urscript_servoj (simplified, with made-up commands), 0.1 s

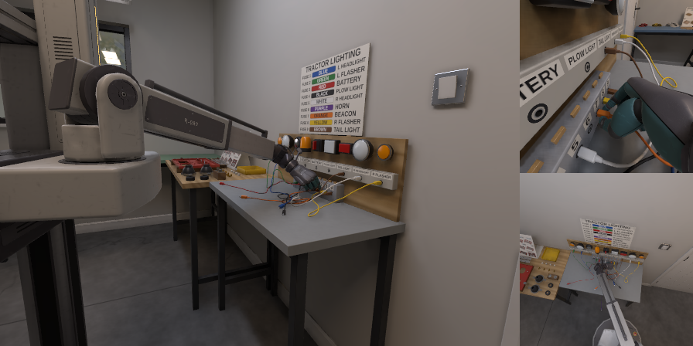R joints -43 77 262 -54 -74 148, 739 413 821, 62 13 -78, 22 -98 1, 0, tips 13 39 120, 16 63 122, 7 32 70, -8 29 65, -17 31 56. Torso joints 634. Base. Camera 258 -610 1074, 21 96 -17, 98 -21 2
servoj([-0.7468, 1.3442, 0.262, -0.9357, -1.2991, 2.5770])
rq_move(255)
set_thumb([0.013, 0.039, 0.120])
set_index([0.016, 0.063, 0.122])
set_middle([0.007, 0.032, 0.070])
set_ring([-0.008, 0.029, 0.065])
set_little([-0.017, 0.031, 0.056])
set_torso([0.634])
set_base([0.000, 0.000, 0.0000])

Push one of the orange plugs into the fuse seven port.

servoj([-0.7465, 1.3446, 0.258, -0.9361, -1.2974, 2.5760])
rq_move(254)
set_thumb([0.013, 0.037, 0.120])
set_index([0.016, 0.065, 0.122])
set_ring([-0.008, 0.029, 0.064])
set_little([-0.016, 0.031, 0.056])
set_base([0.000, 0.000, 0.0002])
